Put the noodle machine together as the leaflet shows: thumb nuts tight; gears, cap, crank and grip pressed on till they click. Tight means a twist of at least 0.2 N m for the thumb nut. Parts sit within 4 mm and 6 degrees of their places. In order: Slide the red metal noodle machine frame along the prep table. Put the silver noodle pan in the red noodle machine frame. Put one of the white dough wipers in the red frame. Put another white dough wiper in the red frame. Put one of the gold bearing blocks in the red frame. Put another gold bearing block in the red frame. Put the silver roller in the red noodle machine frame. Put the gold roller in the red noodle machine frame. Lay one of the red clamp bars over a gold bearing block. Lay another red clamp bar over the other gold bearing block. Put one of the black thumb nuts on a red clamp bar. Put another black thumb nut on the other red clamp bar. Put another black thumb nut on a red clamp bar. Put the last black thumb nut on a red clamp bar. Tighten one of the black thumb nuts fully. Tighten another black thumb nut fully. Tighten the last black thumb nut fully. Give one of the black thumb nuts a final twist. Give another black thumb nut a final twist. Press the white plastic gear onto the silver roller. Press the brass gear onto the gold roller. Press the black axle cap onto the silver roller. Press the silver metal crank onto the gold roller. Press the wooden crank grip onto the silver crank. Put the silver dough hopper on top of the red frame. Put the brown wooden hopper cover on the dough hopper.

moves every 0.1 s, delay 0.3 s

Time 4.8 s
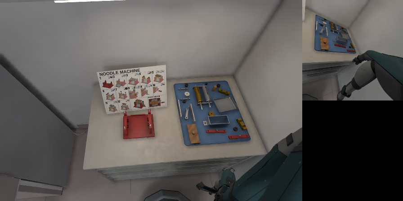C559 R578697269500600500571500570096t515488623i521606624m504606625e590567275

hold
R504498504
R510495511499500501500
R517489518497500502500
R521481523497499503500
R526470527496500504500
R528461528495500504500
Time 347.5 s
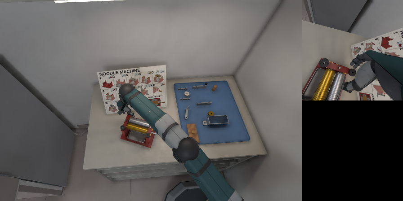C559 R473713359540591488421541546060t515509625i524584625m506584625e537649288

R498502513492549509500m499496500
R505501513492555510500
R512500510492555510500m499496500
R514501506491555510500m498493500
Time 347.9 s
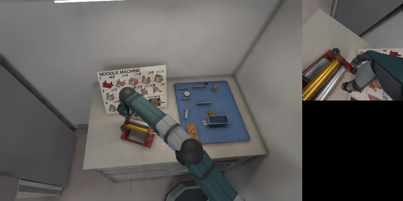C559 R475714361537592483425540553061t515509625i524584625m507587625e538650290

R514501498491554510500m499493500
R514500492493547509500m499495500
R511499502498513502500i498492501m500501500
R504498515503476494500i498490501
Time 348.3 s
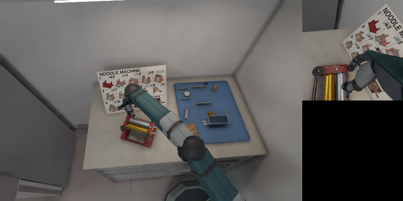C559 R478714362499591458476541588062t515509625i526590625m506583625e543644289

R487500515506454490500i498491501m501503500
R474500502507447490500i500499500
R474499483508444490500i500502500
R485500473508443490500
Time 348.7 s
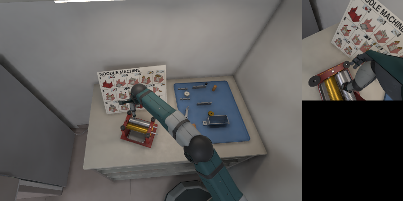C559 R480713365504591459471540587059t515509625i523583626m506583625e542649292

R504501479508446491500i501502500
R517502491507456492500
R511502503502492498500
R498501509495529505500
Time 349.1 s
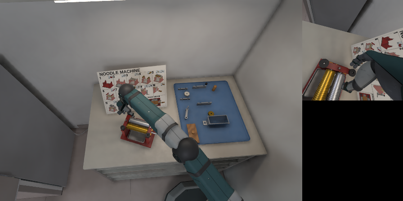C559 R474713359540591488421540545059t515509625i523583626m507584625e537649289

R497501513492549509500m499497500
R505501513492554510500m498496500
R512500511492555510500
R514501507491555510500m498493500
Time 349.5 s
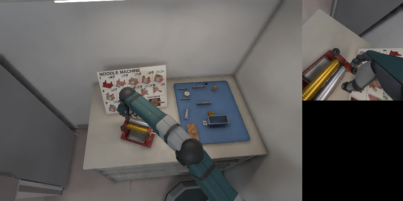C559 R476714360540591488421540546061t515509625i524584626m508587625e538650290

R514501498491554510500i499498500
R514500492493547509500m499495499
R511499502498513502500i497492500m500500499
R504498515503477494500i497489500m501502500
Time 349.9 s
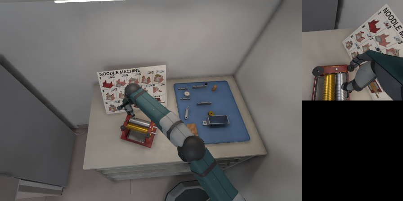C559 R478714362499591458476541588062t515509625i526590625m506583625e543644289

R488500515506454490500i498491500
R475500502507446490500i500499500
R475500483508444490500i501502500m500501500
R484500473508444491500i501503500
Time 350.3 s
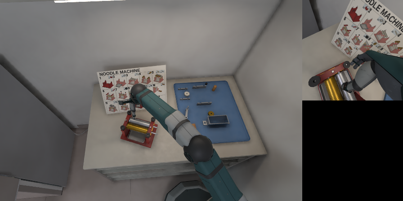C559 R480713365503591459471540587058t515509625i523583625m506583625e542649292

R504500478508446491500
R517502491507456492500
R511502503501491498500
R498501510495528505500
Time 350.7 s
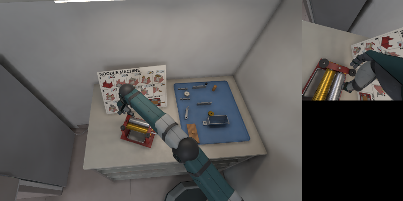C559 R475713359542591494417541539060t515509625i524584625m507584625e537649288

R497501514492549509500m499497500
R505501513492555510500m498496500
R512500510492556510500
R514501506492555510500m498494500
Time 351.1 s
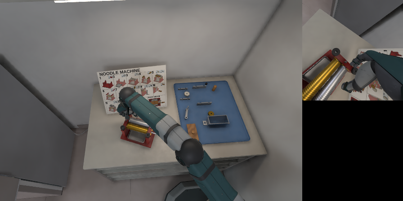C559 R476714360540591488421540546061t515509625i524584625m508587625e538650290

R514501498492554510500m499493500
R514500492493546509500i499495500m500495500
R511499502498513502500i498492500m501500500
R504498515503477494500i498489501m501502500
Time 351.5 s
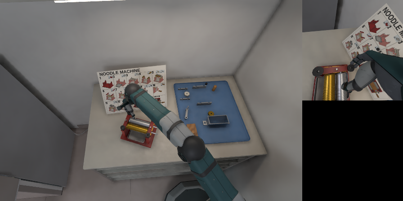C559 R477714362505591460469540586062t515509625i525589625m506584625e543644289

R488499515506454490500i499491500
R475500504507450490500i500499500m500502500
R480500497505466494500i500502500
R492500498i501503500
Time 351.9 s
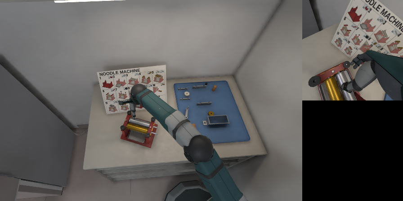C559 R480713365503591459471540587058t515509625i523582625m506583625e542648292

hold
Ri500501500
hold
hold
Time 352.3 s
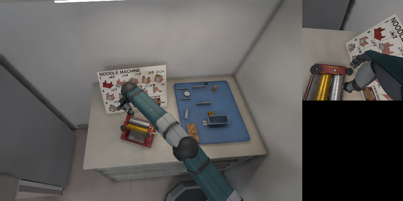C559 R475713365525592470442539572059t515509625i524583625m506584625e538656293

R495500486503477496500
R492501474506455492500
R503501477508447491500
R517502491507456492500
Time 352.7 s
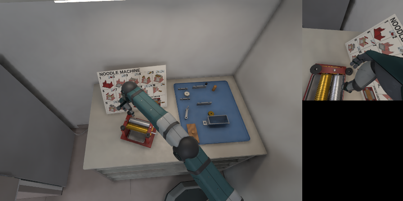C559 R474714364529592474435539565060t515509625i524584625m506584625e537655292

R512501504501491498500
R498501510495528505500
R497502513492549509500m499496500
R505501513492555510500
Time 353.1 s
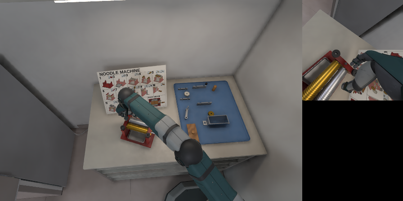C559 R478714359545589504413543525061t515509625i524584625m507587625e538646287

R512500510492556510500m498496500
R514501506491556510500m498493500
R514501498491554510500m499493500
R514501492493546508500m500495500
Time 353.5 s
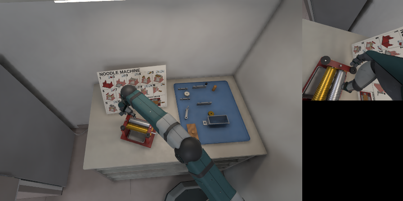C559 R476714362520592467447538576063t515509625i524586625m507588625e540648291

R511499502498513502500i498492501m501500500
R504498515503477495500i498490501m501502500
R487499515506454490500i499491500
R474500502507446490500i500499500m500502500
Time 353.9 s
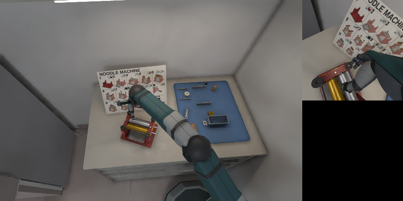C559 R480714361488589457491542590062t515509625i524591625m506581625e545641288

R475500483508443490500i501502500
R485500473508444491500i501503500
R504500478508447491500
R517502491507456492500
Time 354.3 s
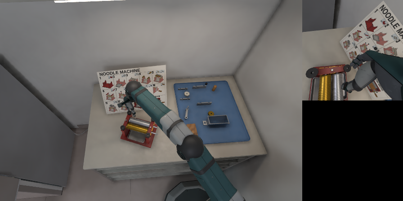C559 R475714364525592470442539571058t515509625i523582626m507584625e537654292

R511502503501491498500
R498501510495528505500
R497502514492549509500
R505501513492554510500m498496500
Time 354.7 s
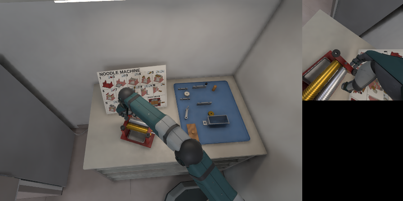C559 R478714359545589504413543525061t515509625i524584626m507587625e538646287

R512500510492556510500
R514501506491556510500m498494500
R514501498491554510500m499493500
R514501492493546508500m500495500
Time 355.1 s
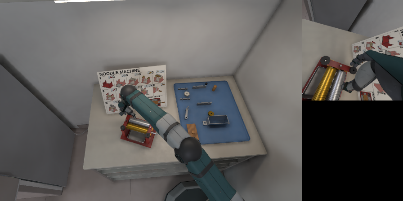C559 R476714362520592467447539576063t515509625i525586625m507589625e540648291

R511499502498513502500i497492500m501500500
R505498515503477495500i497489500m501502500
R488499514506454490500i498489500
R475500502507446490500i500498500
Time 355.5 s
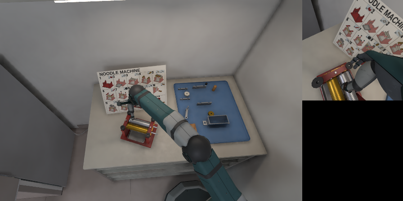C559 R479714361488589457491542590063t515509625i526593625m506582625e545641288

R474500484508444490500i500502500
R485501473508444491500i501503500
R504501478508446491500
R517501491507456492500
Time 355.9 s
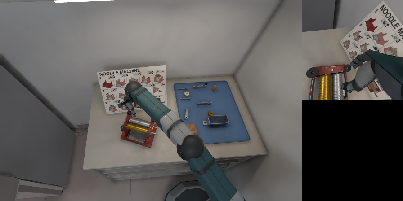C559 R475714364525592470442539571058t515509625i523581625m507584625e537654292

R510502503501491498500
R498501510495528505500
R498501514492549509500
R505500514492555510500
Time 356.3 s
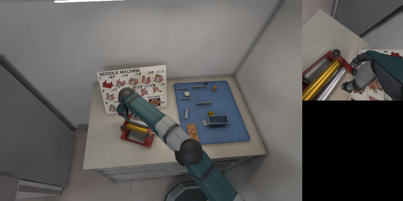C559 R478714359545589504413543525061t515509625i524584625m507586625e538646287

R514500513492556510500m497498500
R518502512492556510500m494496500
R517501501492555510500m496491500
R516499492492550509500m498494500
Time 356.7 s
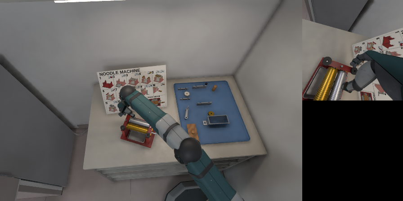C559 R475714361525592471441539570062t515509625i524584625m510590625e540648290

R514495494495529505500i497493501m500499500
R512492502499508501500i497489501m501501500
R507493505i498491501m501502500
R503497504i500498500
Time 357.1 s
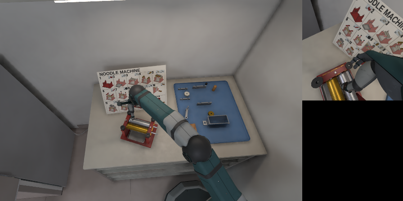C559 R480714361486589456495543590062t515509625i525591625m505582625e546639287

Ri501502500
hold
hold
hold
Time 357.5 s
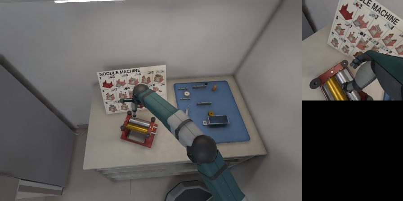C559 R482712362485589457496543590058t515509625i523582626m506584625e547639288

R499490499501494499500
R497481495502487497500
R491478486503473495500
R485481476505460493500
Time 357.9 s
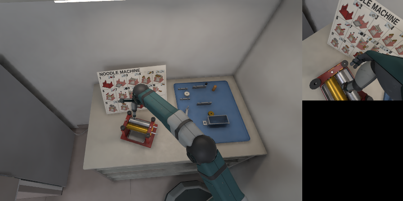C559 R482711362487589457493543590059t515509625i524584626m506584625e547639287

R481486468506452492500
R481491463507450492500
R482497462507449492500
R484501461507449492500
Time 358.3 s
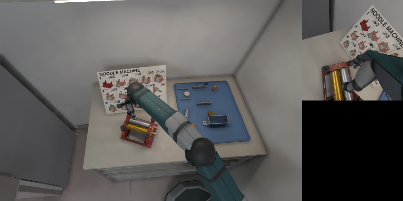C559 R478703353516592464453539579060t515509625i524584626m506584625e544637284

R487507463507450492500
R490512467507454493500
R494516478505467495500
R497516489503481497500
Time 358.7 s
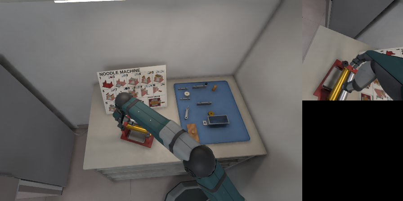C559 R473703339542591496415541532060t515509625i524584626m506584625e541632275

R499511497501492499500
hold
hold
hold
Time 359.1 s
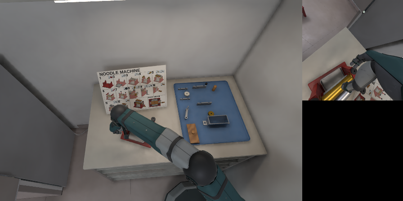C559 R471709334544588516410544504060t515509625i524584626m506584625e540631272

R500507500
R500513500
R501512503500501500500
R502506508499505500500
R496502511496522503500
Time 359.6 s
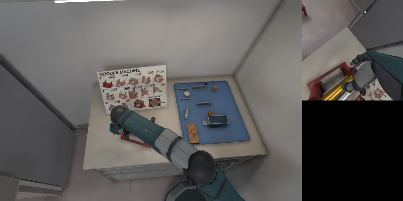C559 R471711334544588516410544505060t515509625i524584626m506584625e540631272

R491501512493541506500
R495501515492552508500
R504501515491555509500
R512501513491555509500m497497500
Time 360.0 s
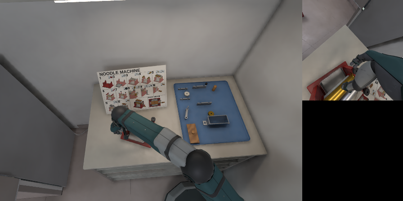C559 R470713335544590504412543521060t515509625i524584626m508584625e538635275

R514501509491555508500
R514501499491553508500m498495500
R515501493492546508500m500498500
R511499502498513502500i498493500m501500500
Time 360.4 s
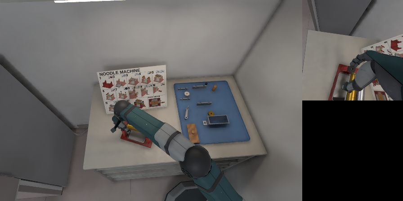C559 R469713339520592466445539574062t515509625i525587626m506587625e541634278

R503498515504476495500i498491500
R486499513507453491500i498492500
R474499499508445491500i500499500
R477499480509443492500i501502500
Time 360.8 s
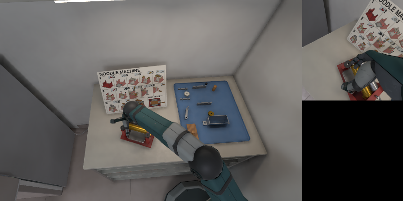C559 R473713339499590457473542587060t515509625i524586625m506584625e544632278

R489500471509443492500
R507501479509446492500
R518502494508456493500
R510502505502492498500
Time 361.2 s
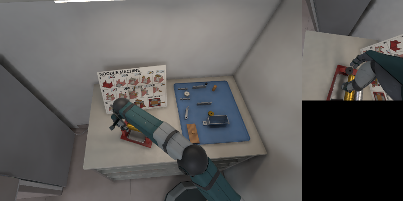C559 R466713338536592483423540549059t515509625i524583625m506584625e537637276

R497501509495529504500
R496502513491549507500
R504501514491555508500m499496500
R511500512491556509500
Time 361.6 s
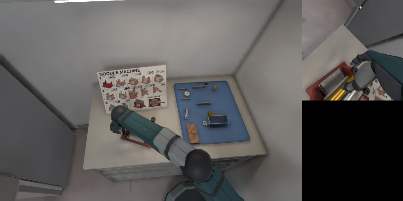C559 R470713335544590504412542522061t515509625i524584625m507587625e538635275

R514501508491556509500m498494500
R514501499490554508500i499498500m499493500
R515501494492547507500
R511499504498513502500i497492501m501500500
